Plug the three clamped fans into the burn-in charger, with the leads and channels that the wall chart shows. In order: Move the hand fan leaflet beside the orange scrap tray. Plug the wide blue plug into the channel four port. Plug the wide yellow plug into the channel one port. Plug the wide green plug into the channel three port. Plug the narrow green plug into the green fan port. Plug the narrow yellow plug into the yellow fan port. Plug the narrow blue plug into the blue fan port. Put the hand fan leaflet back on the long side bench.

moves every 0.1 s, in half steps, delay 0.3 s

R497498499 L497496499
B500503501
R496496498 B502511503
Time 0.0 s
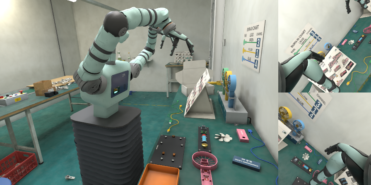C515 R555513462500600500590500455081t513490603i518589604m503590605e482479418 L554506547500600500410500545081t513510603i518411604m503410605e525511612

L497498502 B503521505
B504532507
B506541510
B507549512
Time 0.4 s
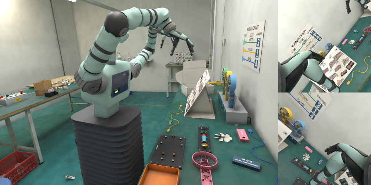C515 R557513465500600501590500456081t513490603i518589604m503590605e486479422 L555505551500600501410500544081t513510603i518411604m503410605e527511617

B507556514
B508561515
B508564516
B508566516
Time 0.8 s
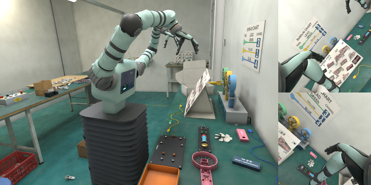C515 R571513487500600500591500459081t513490603i518589604m503590605e500479441 L566506573500600500409500541081t513510603i518411604m503410605e534511637

B508566516
B508563516
B508559514
B507553513
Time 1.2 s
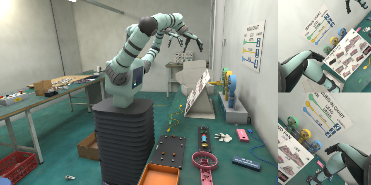C515 R588513518500600500593500464081t513490603i518589604m503590605e519479468 L579506604500600500407500536081t513510603i518411604m503410605e544511666

B506546511
B505537509
B504527507
B502516504
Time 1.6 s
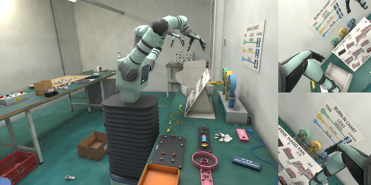C515 R600513544500600500595500468081t513490603i518589604m503590605e534479490 L588506629500600500405500532081t513510603i518411604m503410605e550511689

hold
hold
hold
hold
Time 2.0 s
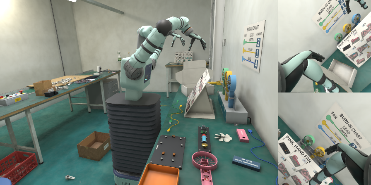C515 R604513553500600500595500469081t513490603i518589604m503590605e538479497 L591506638500600500405500531081t513510603i518411604m503410605e552510697

hold
R500498507
hold
hold
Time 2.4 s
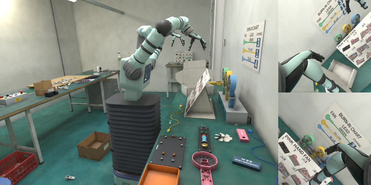C515 R604513551500600500595500469081t513490603i518589604m503590605e538479498 L590506636500600500405500531081t513510603i518411604m503410605e552511697

R498500494
R512516492t500506501i500494501m500494500 L496496498
R529536490t500511501i500489501m500488500
R546556485t500511501i500488501m500488500
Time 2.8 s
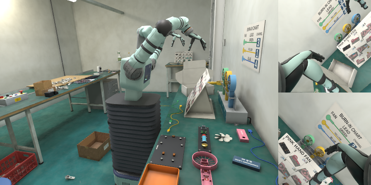C515 R604513552500600500595500469081t513490603i518589604m503590605e538479498 L590506637500600500405500531081t513510603i518411604m503410605e552511697

R557568480t500512500i500489500m500488500
R560572478t500511500i500489500m500488500
R556568479501502497500t500505500i500498500m500498500
R544554482t501516499i500490499m500494499
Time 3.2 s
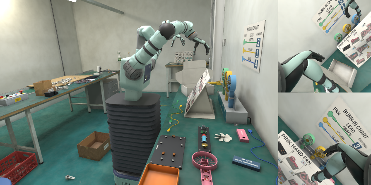C515 R614525549499600500595501469062t513502605i518576606m503577605e545486497 L590506637500600500405500531081t513510603i518411604m503410605e552511697

R528536488t500503500i500497500m500497500
R513518494t500510499i500493499m500495499
Rt499496500i500502500m500499500
Ri500502500
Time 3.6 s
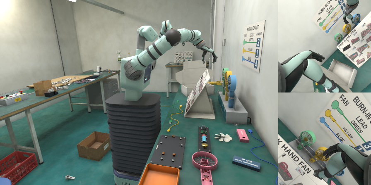C515 R624537546500600500595500468044t513512604i518568605m503571605e550493497 L590506637500600500405500531081t513510603i518411604m503410605e552511697

Rt500495500
hold
hold
R496494498
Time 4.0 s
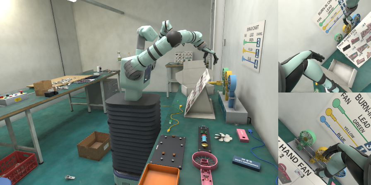C515 R625539546500600500595500468045t512511604i518568605m503568605e551494497 L590506637500600500405500531081t513510603i518411604m503410605e552511697

hold
hold
R496496498
hold
hold
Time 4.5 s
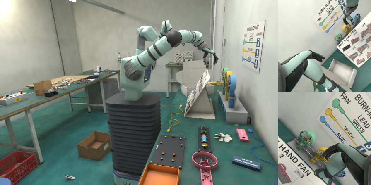C515 R625538546500600500595500468045t513510604i518568605m503568605e551494497 L590506637500600500405500531081t513510603i518411604m503410605e552511697

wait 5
R497512499505500511500t500506500i500495500m500496500
R499528498509500523500
R500544500510500532500i500495500m500495500
R498552501512500535500t500504500i500496500m500496500
R494556502512502531500m500499500
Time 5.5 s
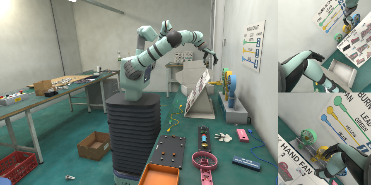C515 R625540546494600502595506468041t513512604i518566605m503567605e552495497 L590506637500600500405500531081t513510603i518411604m503410605e552511697

R488554503508500522500t501513497i500491498m500496499
R479552505503500512500t500501500i500499500m500500501
R475548505t501509499i500493499m500496500
R479538505t499495502i500503501m500500501
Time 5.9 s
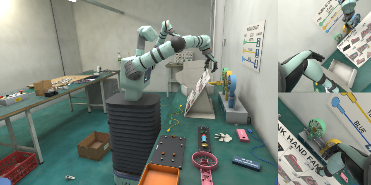C515 R624552547471595510590531469032t513517604i518561605m504563605e557502500 L591506637500600500405500531081t513510603i518411604m503410605e552511697

R485524503
R491512501t499494501
Ri500502500
hold
